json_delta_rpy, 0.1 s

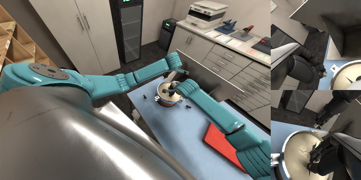R 498 92 101, -1 1 -100, 90 43 0, 15, tips 16 32 124, 21 61 125, 5 62 125. L 571 189 147, 1 0 -100, -88 -47 -1, 2, tips 14 -37 124, 27 -51 125, 5 -56 126. Base. Camera 94 47 613, 42 38 -82, 67 -74 0

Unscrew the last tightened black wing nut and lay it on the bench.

{"right": {"position": {"x": -0.6, "y": 0.7, "z": 8.1}, "grip": 0.25, "index": {"index_x": -0.3, "index_y": 1.6, "index_z": -0.4}, "middle": {"middle_x": -0.1, "middle_y": 1.0, "middle_z": -0.7}}, "left": {"position": {"x": -19.6, "y": 17.0, "z": -5.6}, "rotation": {"roll": 0.2, "pitch": -0.3, "yaw": 0.3}, "grip": 0.00}}
